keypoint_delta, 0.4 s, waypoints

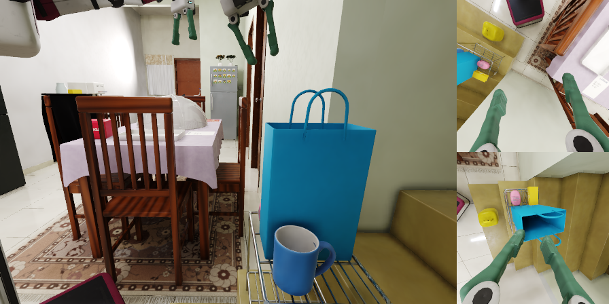R 69 -86 470, 37 93 0, 88 -35 -32, 30. L -165 -199 848, 0 100 0, -70 0 71, 100. Camera 663, 0 26 97, 100 -1 0

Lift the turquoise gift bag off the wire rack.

R514546502516494523486506476 L500500500
